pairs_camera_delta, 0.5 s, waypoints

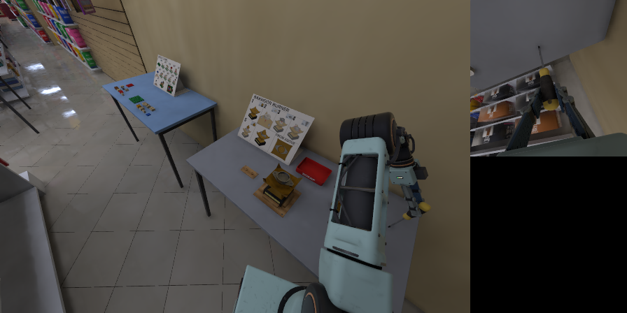R 684 193 617, 42 90 10, 81 -42 41, 32. Base. Camera 750, 0 -70 -72

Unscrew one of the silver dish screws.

position x=+0 y=+8 z=+4 rotation rx=+20.1 ry=-10.4 rz=+10.4 grip=-4 | base forward=+0 left=+0 turn_left=+0.0
